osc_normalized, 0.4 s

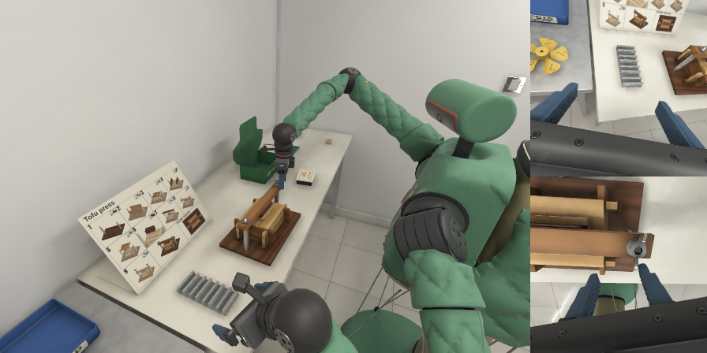R 598 56 189, 0 -1 -100, 40 -92 1, 54. L 376 612 232, 73 -16 -66, -15 -99 8, 110. Base. Camera 139 871 753, 48 -72 -50, -83 -55 0

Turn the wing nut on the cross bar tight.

[0.212, 0.152, -0.004, -0.002, 0.004, 0.165, 0.02, 0.002, 0.005, -0.004, 0.000, 0.000, 0.000, -1.00, 0.000, 0.000, 0.000]
